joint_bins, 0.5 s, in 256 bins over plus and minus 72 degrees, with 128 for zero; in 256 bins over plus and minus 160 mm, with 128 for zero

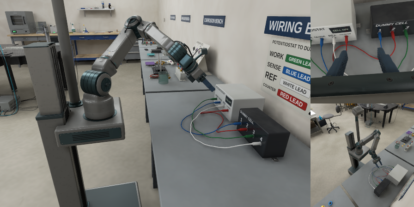R joints -50 53 -94 126 -75 -59 -85, 575 -124 1065, 70 -9 -71, -13 -99 0, 59. Torso joints 530. Base. Camera 140 -969 1375, 19 90 -40, 98 -21 -1

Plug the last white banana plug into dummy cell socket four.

done
